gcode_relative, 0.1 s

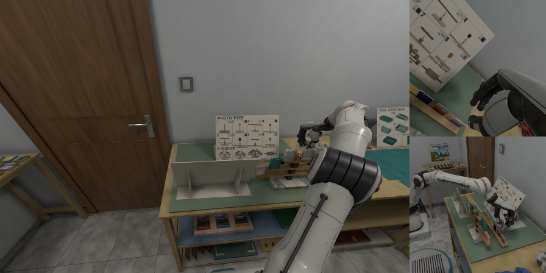R 626 -508 162, -1 -15 -99, 100 -2 0, 20, tips 21 46 176, 34 87 178, 9 87 178, -14 57 94, -30 55 85. Base. Camera 31 146 636, 84 -8 -53, -9 -100 0

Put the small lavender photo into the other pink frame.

G91 G1 X-1.3 Y-5.1 Z-10.7 A-0.2 B0.2 C0.0 S20.0
